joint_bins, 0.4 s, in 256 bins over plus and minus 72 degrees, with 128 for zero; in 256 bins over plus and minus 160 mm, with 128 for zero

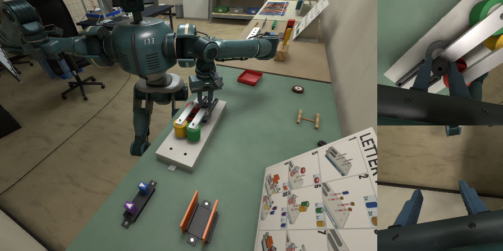R joints 117 68 -77 127 -57 112 -114, 289 -265 242, 0 1 -100, -1 100 1, 62. L joints 104 80 -86 134 -76 101 71, 306 301 132, 1 1 -100, 27 -96 0, 27. Torso joints 285. Base. Camera 844 310 542, -71 -10 -70, -10 99 -5

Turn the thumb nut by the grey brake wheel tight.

128 128 128 128 128 128 128 143 135 128 120 128 129 126 58 48 128 128 128 128
